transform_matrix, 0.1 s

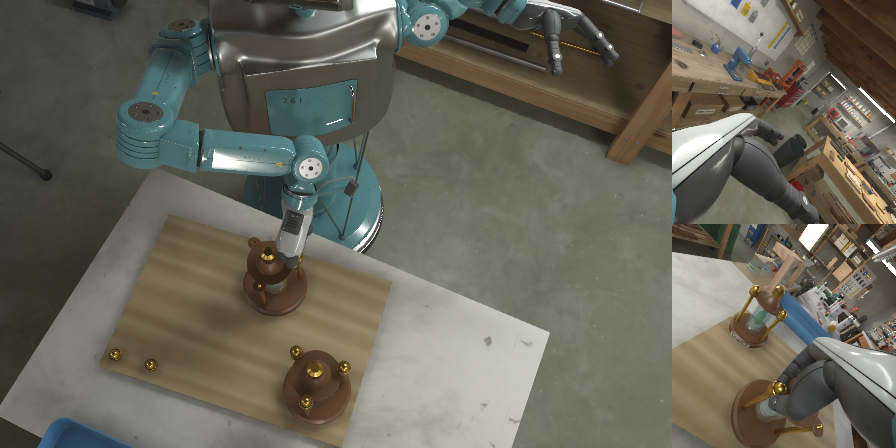R 507 -83 166, 0 0 -100, 85 -52 0, 9, tips 13 30 124, 15 62 124, 6 45 63. L 382 423 500, 96 22 -15, 25 -94 23, 96, tips 15 12 123, 21 -106 124, 4 -106 125. Camera 1025 -99 1437, -41 7 -91, 16 99 0
right matrix: 0.519 0.854 0.003 0.507 0.854 -0.519 -0.002 -0.083 0.000 0.004 -1.000 0.166; gripper: 0.009; thumb: 0.013 0.030 0.124; index: 0.015 0.062 0.124; middle: 0.006 0.045 0.063
left matrix: 0.092 0.248 0.964 0.382 0.257 -0.941 0.218 0.423 0.962 0.228 -0.151 0.500; gripper: 0.096; thumb: 0.015 0.012 0.123; index: 0.021 -0.106 0.124; middle: 0.004 -0.106 0.125

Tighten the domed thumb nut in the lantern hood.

right matrix: 0.525 0.851 0.003 0.508 0.851 -0.525 -0.002 -0.084 0.000 0.004 -1.000 0.166; thumb: 0.013 0.029 0.124; index: 0.016 0.063 0.125
left matrix: 0.092 0.249 0.964 0.382 0.257 -0.941 0.219 0.423 0.962 0.228 -0.151 0.499
